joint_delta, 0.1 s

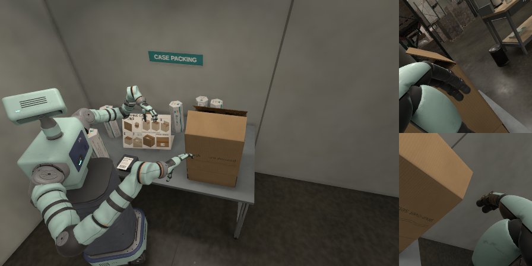R joints 67 71 -36 96 99 -60 25, 590 -236 511, 36 22 -91, 77 48 42, 81, tips 12 -31 89, 17 110 90, 4 111 90. L joints 39 53 6 123 113 -103 52, 435 207 473, 10 -35 -93, -80 53 -28, 65, tips 13 5 104, 18 -73 105, 3 -73 105. Torso joints 308. Base. Camera 590 -771 1157, 12 76 -64, 99 -16 0

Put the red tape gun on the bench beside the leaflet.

R501500500500500499501500t500500500 L456541527505485501551491t500491500i500502500m500502500 B500500500
